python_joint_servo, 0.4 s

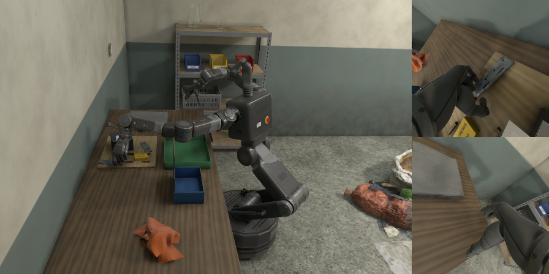R joints 120 11 -81 103 -106 99 -90, 468 52 143, 0 0 -100, 100 0 0, 96, tips 15 -12 123, 21 106 124, 4 106 125, -13 107 122, -28 104 102. L joints -45 95 60 59 62 -93 85, 349 780 18, 6 -14 -99, 41 -90 15, 26, tips 16 -18 107, 16 -76 108, 6 -43 74, -9 -40 66, -21 -39 60. Torso joints 167. Base. Camera -931 1708 967, 54 -71 -46, -78 -63 4
right.servo_j([2.090, 0.190, -1.422, 1.801, -1.854, 1.721, -1.574])
right.gripper.move(0.096)
right.move_thumb(0.015, -0.012, 0.123)
right.move_index(0.021, 0.106, 0.124)
right.move_middle(0.004, 0.106, 0.125)
right.move_ring(-0.013, 0.107, 0.122)
right.move_little(-0.028, 0.104, 0.102)
left.servo_j([-0.784, 1.651, 1.051, 1.028, 1.075, -1.624, 1.483])
left.gripper.move(0.026)
left.move_thumb(0.016, -0.018, 0.107)
left.move_index(0.016, -0.076, 0.108)
left.move_middle(0.006, -0.043, 0.074)
left.move_ring(-0.009, -0.040, 0.066)
left.move_little(-0.021, -0.039, 0.060)
torso.move(0.167)
base.move(0.000, 0.000, 0.000)

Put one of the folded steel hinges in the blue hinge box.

right.servo_j([2.090, 0.188, -1.422, 1.799, -1.854, 1.721, -1.574])
left.servo_j([-0.796, 1.645, 1.031, 1.074, 1.027, -1.614, 1.530])
left.gripper.move(0.027)
left.move_thumb(0.016, -0.018, 0.106)
left.move_index(0.016, -0.075, 0.107)
left.move_middle(0.007, -0.043, 0.074)
